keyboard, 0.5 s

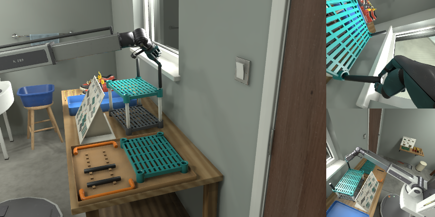R -28 356 1616, 60 79 14, -19 -3 98, 0, tips 14 33 122, 16 64 123, 7 33 77, -8 30 70, -17 31 63. Base. Camera 738, -1 36 93, 100 2 0

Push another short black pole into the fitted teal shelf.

> a9 f5 s3 x1
